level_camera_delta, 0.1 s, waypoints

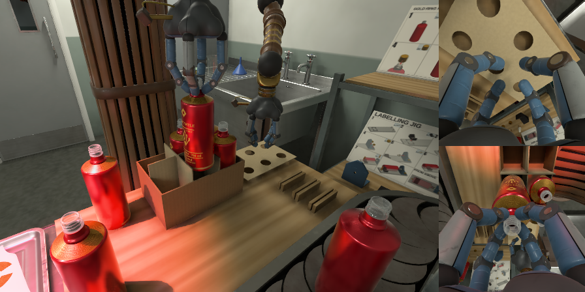R -51 143 546, 0 100 -1, 15 1 99, 20, tips 0 -19 177, 20 0 178, 1 20 177, -19 0 177. L 167 412 781, 0 100 0, -59 0 81, 42, tips 0 30 179, 30 0 179, 0 -31 179, -31 0 179. Base. Camera 519, 1 49 87, 100 -1 0

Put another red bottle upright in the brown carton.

R497505505501500499486t500524485i464497474m500467477r532501478 L500500500500500500500t500500500i500500500m500500500r500500500 B500501500
